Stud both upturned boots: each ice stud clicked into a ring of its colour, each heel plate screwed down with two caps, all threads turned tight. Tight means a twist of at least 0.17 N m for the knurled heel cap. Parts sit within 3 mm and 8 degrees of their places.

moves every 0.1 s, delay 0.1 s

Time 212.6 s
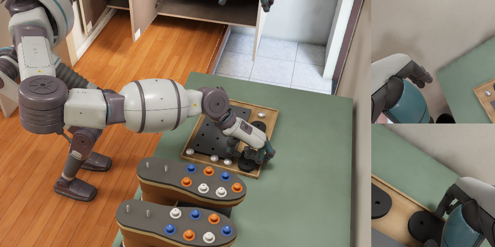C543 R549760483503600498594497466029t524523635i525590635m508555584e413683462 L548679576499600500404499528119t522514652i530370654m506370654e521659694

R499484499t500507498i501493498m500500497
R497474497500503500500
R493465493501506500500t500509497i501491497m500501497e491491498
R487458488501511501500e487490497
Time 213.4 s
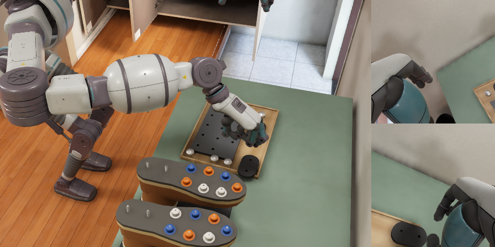C543 R539729474502600499581497441013t525534632i526579632m508556579e403674460 L548679576499600500404499528119t522514652i530370654m506370654e521659694

R485472486500511501500t499497502i499500503
R494490494t499501501i500498502
R500501499
R501501500499500501500t500505500i501495500
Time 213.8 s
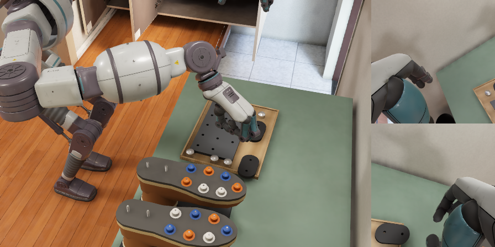C543 R535722470501600498575498434012t524534633i526578635m508554593e401672460 L548679576499600500404499528119t522514652i530370654m506370654e521659694

Rt500505500i500495500
Ri500495500
Rt500503500i500495500
Rt500503500i501495500
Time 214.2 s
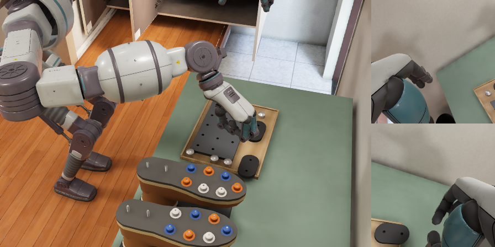C543 R535722470501600498575498434004t524539633i527572636m508555593e401672460 L548679576499600500404499528119t522514652i530370654m506370654e521659694

Rt500503500i501495500
Rt500504500i501495500
Rt500505500i500496500
Rt500505500i500497500
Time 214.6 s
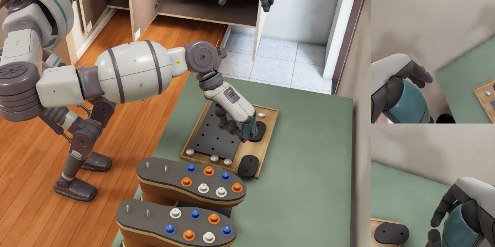C543 R535722470501600498575498434000t524543633i528567636m508555593e401672460 L548679576499600500404499528119t522514652i530370654m506370654e521659694

Rt500502500i499505500
R502504501500499500500t500497500i499510500
R504509502499497500500t500492500i499512500
R508517504499494500500t500489501i499512500
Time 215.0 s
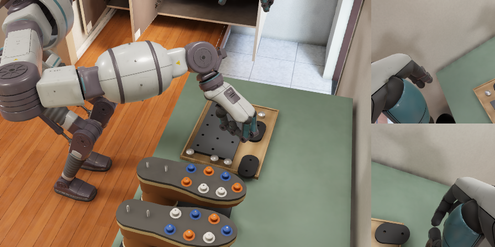C543 R536724470501600497576498435002t524542633i527575636m508555593e402672460 L548679576499600500404499528119t522514652i530370654m506370654e521659694

R511523505499491500500t500488501i498511500
R513527505498490501500t500489500i498511499
R513528506498490501500t500489500i498511500
R513527507498490500500t500490502i499510503
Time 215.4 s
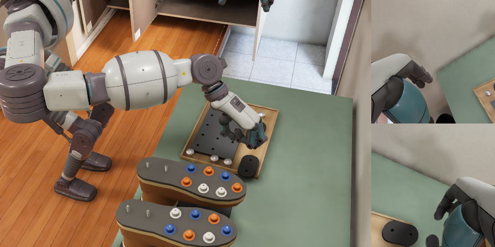C543 R541734473500600495584497446023t524528634i525588635m508555593e406674461 L548679576499600500404499528119t522514652i530370654m506370654e521659694

R513526506498490500500i499506503e509510501
R512527506498490501500e510511501 Le500501500
R512526506498490501500
R510521505499492500500
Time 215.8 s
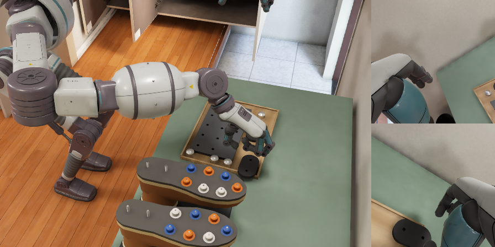C543 R546746475499600492591497459032t524522636i524594638m508555593e410678462 L548679576499600500404499528119t522514652i530370654m506370654e521659694

R507513503499495500500
R503507501
R501502501500499499500
hold
